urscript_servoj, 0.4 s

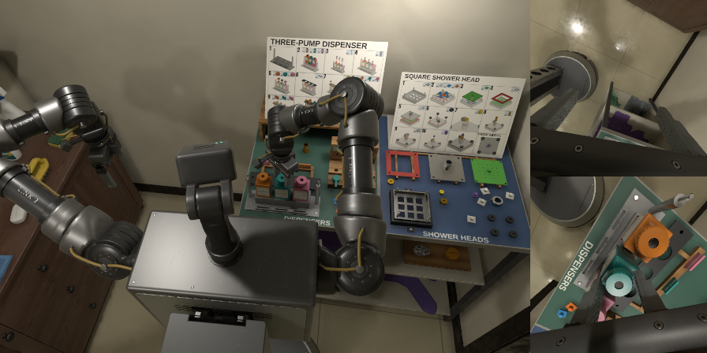R joints 113 3 -128 101 -50 15 -129, 498 -66 995, 0 1 -100, 70 72 1, 44. L joints 149 60 -132 127 -84 28 -113, 380 420 1166, 0 0 -100, 99 16 0, 110. Torso joints 798. Base. Camera -260 -150 2057, 58 11 -81, 11 -99 -6
servoj([1.9684, 0.0510, -2.2329, 1.7705, -0.8686, 0.2703, -2.2585]) # right
rq_move(153) # right
servoj([2.6022, 1.0489, -2.3091, 2.2252, -1.4603, 0.4802, -1.9651]) # left
rq_move(0) # left
set_torso([0.798])
set_base([0.000, 0.000, 0.0000])

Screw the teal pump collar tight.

servoj([1.9639, 0.0554, -2.2232, 1.7705, -0.8806, 0.2671, -2.1968]) # right
rq_move(185) # right
set_base([0.000, 0.000, 0.0002])
